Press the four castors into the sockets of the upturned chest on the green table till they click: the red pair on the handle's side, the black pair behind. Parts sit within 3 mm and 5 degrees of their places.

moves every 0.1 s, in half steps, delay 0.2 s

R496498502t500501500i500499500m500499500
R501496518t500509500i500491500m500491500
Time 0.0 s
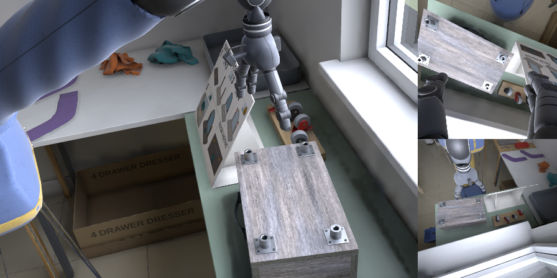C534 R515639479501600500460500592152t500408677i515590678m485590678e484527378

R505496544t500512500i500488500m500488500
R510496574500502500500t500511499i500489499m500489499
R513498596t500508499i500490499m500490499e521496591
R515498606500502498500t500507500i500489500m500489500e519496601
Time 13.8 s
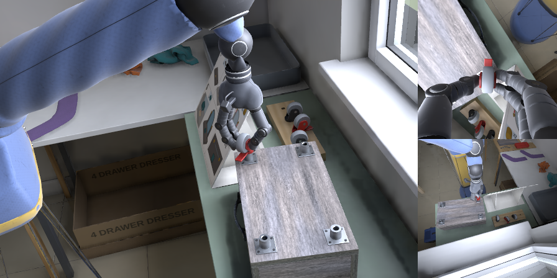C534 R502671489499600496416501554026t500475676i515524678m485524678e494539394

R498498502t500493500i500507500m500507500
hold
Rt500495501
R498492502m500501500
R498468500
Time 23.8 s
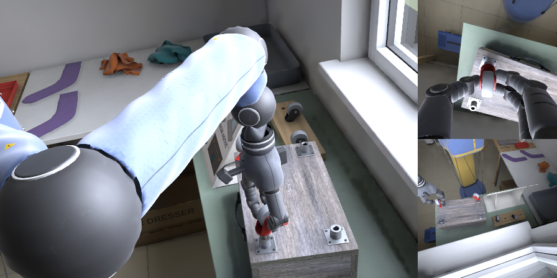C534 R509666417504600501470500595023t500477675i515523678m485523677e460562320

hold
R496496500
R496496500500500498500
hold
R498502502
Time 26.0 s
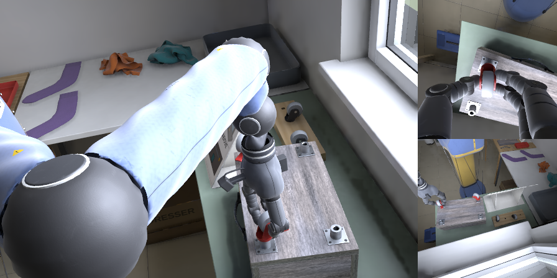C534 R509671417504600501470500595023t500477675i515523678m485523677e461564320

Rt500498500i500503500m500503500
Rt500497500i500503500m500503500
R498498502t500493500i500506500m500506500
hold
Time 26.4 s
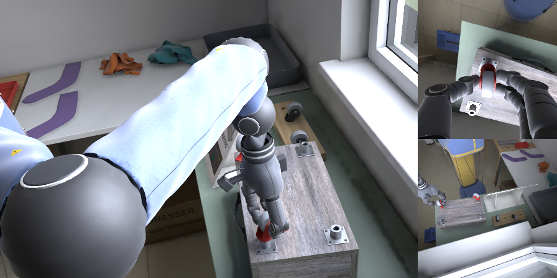C534 R509671417505600501470500595028t500475676i515526678m485526678e461565320

Rt500495501i500504500
R496492500m500502500
R496470500e492492494
R498444504e492480498
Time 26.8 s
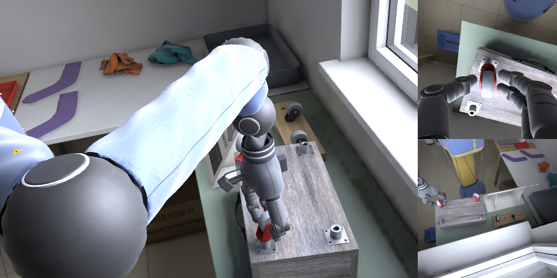C534 R509671417505600501470500595040t500468676i515531678m485531678e461564320

R505424522e502466514
R509418544e517454533
R518434571500502502500e536444559
R525452591500504502500
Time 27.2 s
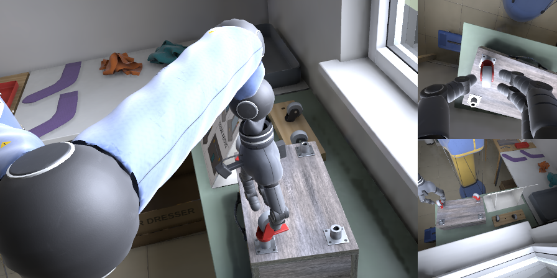C534 R509661418505600502470500595042t500467677i515532678m485532678e461560321

R527470597498506502500
R527476597
R527480601500504500500e549466589
R527486601502506500500e545470591
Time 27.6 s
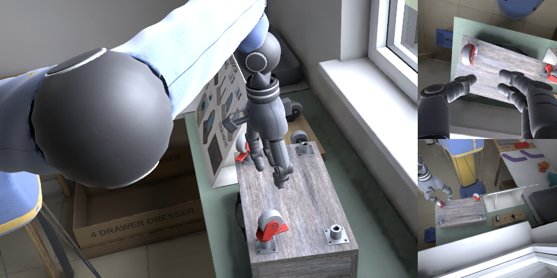C534 R515650436504600501472500596042t500467677i515532678m485532678e471547338

R527490603502506500500e543476593
R527494601502506500500e541486593
R527500603502508500500e539492595
R527504601502506500500
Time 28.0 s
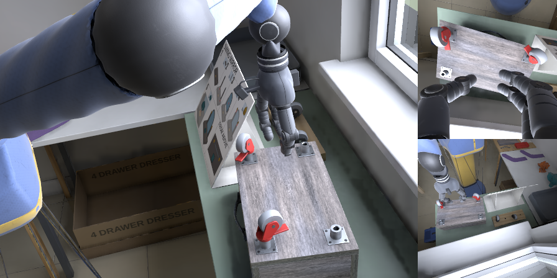C534 R521647458503600500476501597042t500467677i515532678m485532678e481539359

R529508601500506500500
R527512601500508500500
R527516599502506498500e529510595
R527522599502506498500e527514595
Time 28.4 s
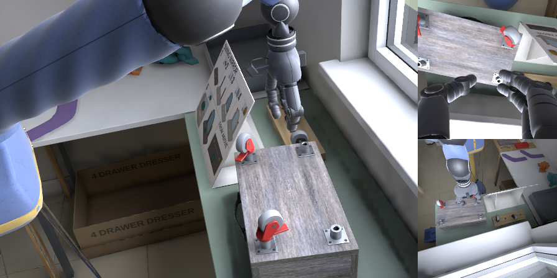C534 R528648480502600500481501598042t500467677i515532678m485532678e490537382

R527530597502506500500e527526597
R525536593502506500500e523530595
R525546589500506498500
R523554585500506498500
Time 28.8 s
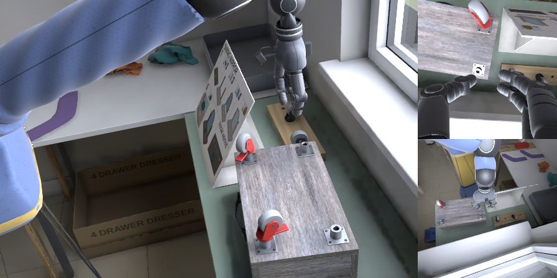C534 R535654502501600500486500599042t500467677i515532678m485532678e496539404

R520566577502506498500
R518574565502506498500
R514584550502506498500e514558560
R509590538502504498500
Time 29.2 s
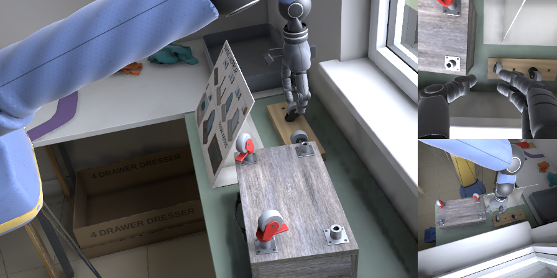C534 R541666521500600499491501600042t500467677i515532678m485532678e500548425

R505578520
R502558508502502498500
R500528500
hold
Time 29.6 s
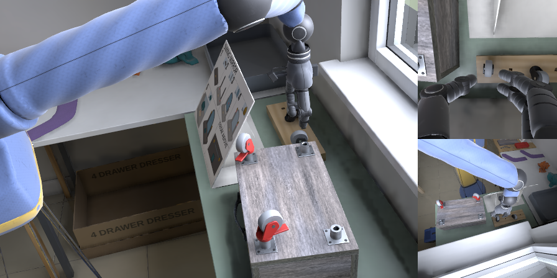C534 R544685529500600499494501600042t500467677i515532678m485532678e503560436

hold
R496496500500500500500
hold
R498502500
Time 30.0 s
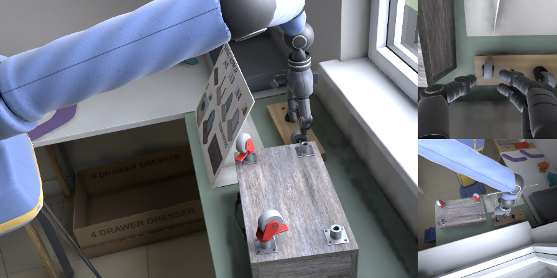C534 R544688529501600500495500600042t500467677i515532678m485532678e503562436

R498516500
R496532500
R496538502
R496534502t500503500i500497500m500497500e502522514
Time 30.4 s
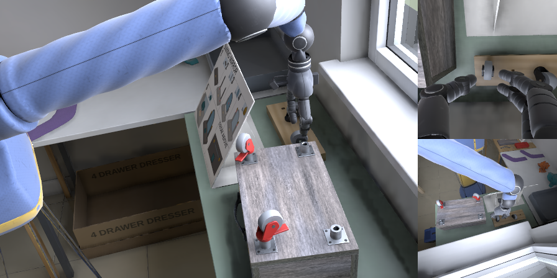C534 R544690529500600500495500600042t500467677i515532678m485532678e504564436

R498528500t500507498i500495499m500495499
R496524500500498500500t500502500i500497500m500497500
R496522500t500508498i500494499m500495499
R498520500t500498501i500500501m500500501
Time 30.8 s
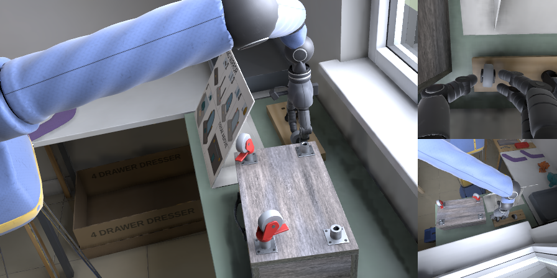C534 R544698530500600500495500600037t500470676i515530678m485530678e504568438

R498510500
Rt500496501
Rt500504500i500496500m500496500
Ri500494500m500495500
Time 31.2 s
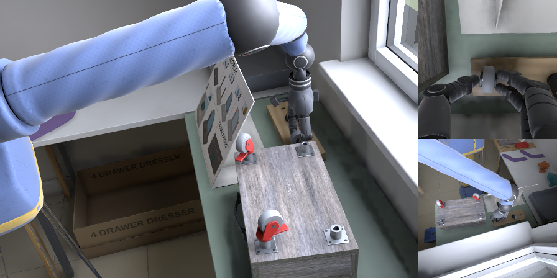C534 R544703529500600500494500600033t500472676i515527678m485528678e505571438

Rm500495500
Rt500501500i500499500m500495500
R498498500t500506498i500495498m500495498
Rt500518493i500486495m500487495
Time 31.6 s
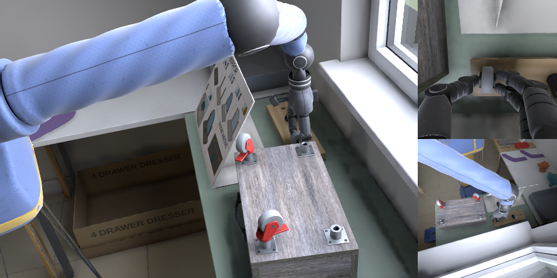C534 R544703529500600500494500600028t500474676i515524679m485525678e505571438

Rt500528487i500478491m500479491
Rt500530486i500476491m500477491
hold
Ri500476491m500476491
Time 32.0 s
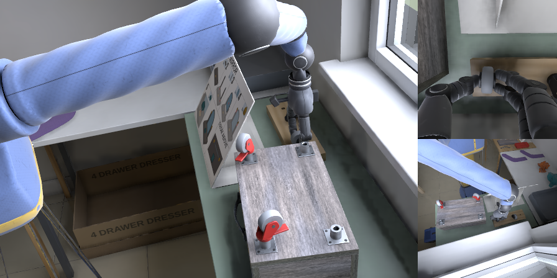C534 R544703529500600500494500600024t500476676i515523678m485523678e505571438

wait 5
R498494500
hold
hold
hold
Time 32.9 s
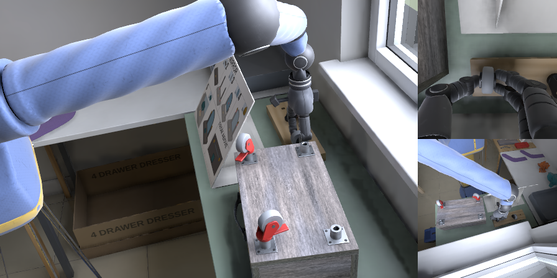C534 R544702529500600500494500600023t500477675i515523678m485523678e505571438

R498482500
R498466500
R498450500
R498440498
R496422494e492456492
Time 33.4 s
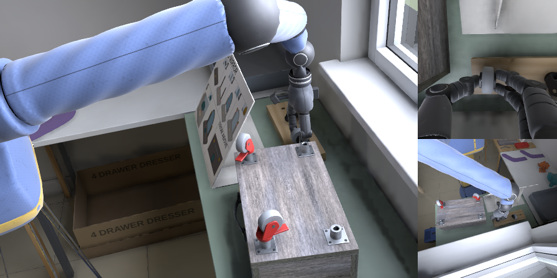C534 R544699529500600500494500600023t500477675i515523678m485523678e505569437

R496408486e490446486
R495402476498500502500e489448476
R495404464e489450468
R493412452498500504500
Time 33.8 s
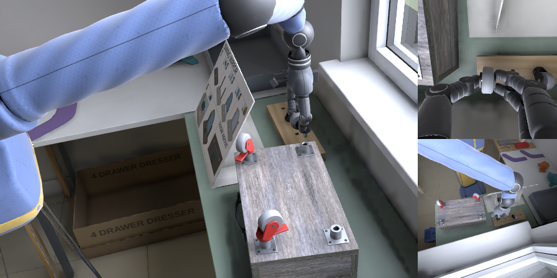C534 R543684528500600500494500600023t500477675i515522678m485523678e503559433

R494420440
R492434428498500504500
R490446420496500504500
R490466432e492482448
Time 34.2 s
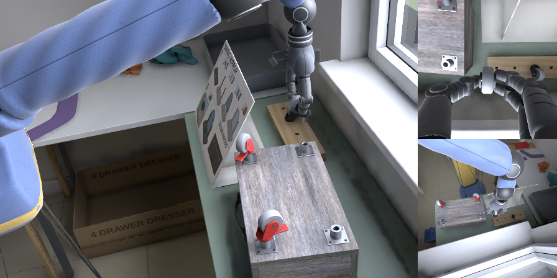C534 R542665517499600500494500600023t500477675i515522678m485523678e500548422

R492484448e495490462
R495494472
hold
hold
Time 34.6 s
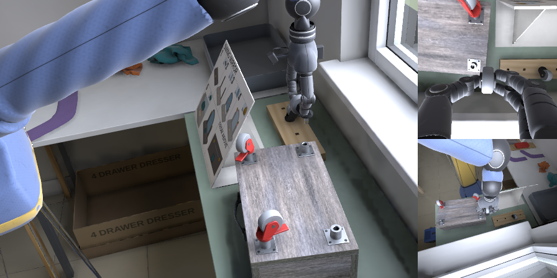C534 R541657503497600499494501600023t500477675i515522678m485523678e498543409

hold
R489500480
R483504461
R481510455
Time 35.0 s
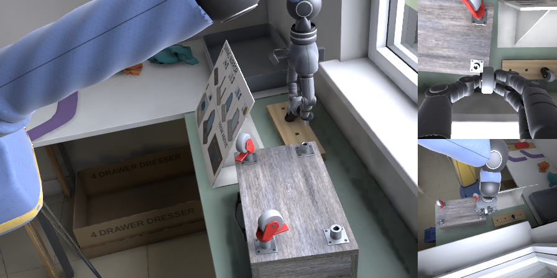C534 R541657502497600498494502600023t500477675i515522678m485523678e498542408

R485514462
R489518478500502502500
R494520492
R496518500
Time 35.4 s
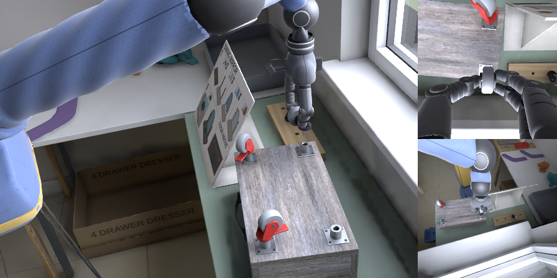C534 R538660493497600498494501600023t500477675i515522678m485523678e497544399

R496514500
R496510500e502506504
R498510500
R498506500
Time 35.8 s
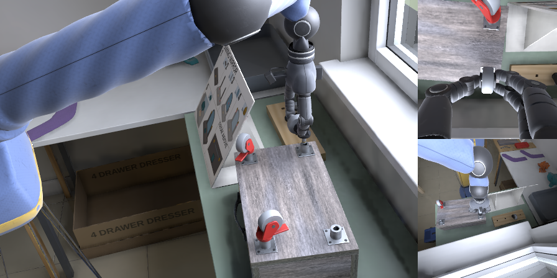C534 R537665492496600498494501600023t500477675i515522678m485523678e498547398

hold
hold
R496496500
R496498500
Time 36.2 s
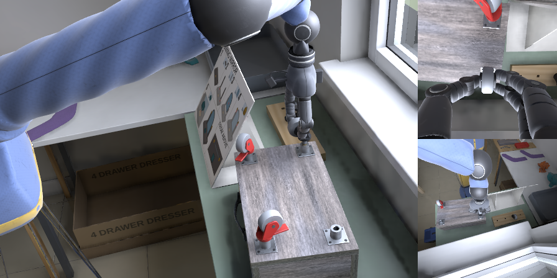C534 R537667492496600499494501600023t500477675i515523678m485523678e498547398

R496506500
R496514500
R496518500
R496520498
